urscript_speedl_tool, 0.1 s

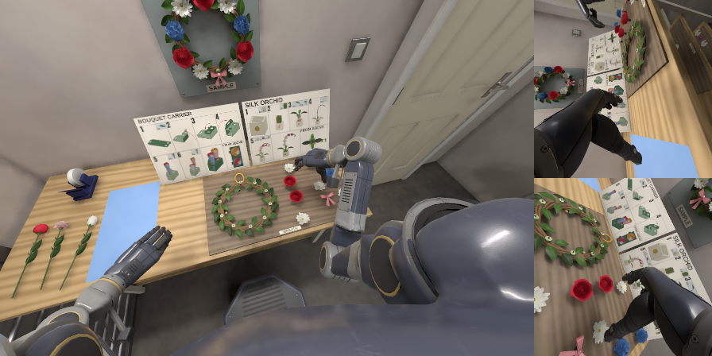R 167 549 404, 10 98 15, -84 0 55, 96, tips 15 -11 123, 24 104 125, 6 106 125, -10 40 68, -22 39 61. L -357 574 135, -40 73 56, -75 9 -66, 96, tips 15 12 123, 21 -106 124, 4 -106 125, -13 -107 122, -28 -104 102. Base. Head -15 55. Camera 709, 0 82 57, 100 0 0

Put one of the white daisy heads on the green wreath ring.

speedl(in_tool([-0.054, 0.100, 0.064, 0.09, -0.40, 0.36]), a=5) # right
rq_move(46) # right
set_thumb([0.000, 0.018, 0.003]) # right
set_index([-0.001, -0.015, 0.001]) # right
set_middle([0.000, -0.028, 0.000]) # right
set_ring([0.000, 0.000, 0.000]) # right
set_little([0.000, 0.000, 0.000]) # right
speedl(in_tool([0.000, 0.000, 0.000, 0.00, 0.00, 0.00]), a=5) # left
rq_move(0) # left
set_thumb([0.000, 0.000, 0.000]) # left
set_index([0.000, 0.000, 0.000]) # left
set_middle([0.000, 0.000, 0.000]) # left
set_ring([0.000, 0.000, 0.000]) # left
set_little([0.000, 0.000, 0.000]) # left
set_base([0.000, 0.000, 0.00])
set_head([0.00, 0.00])
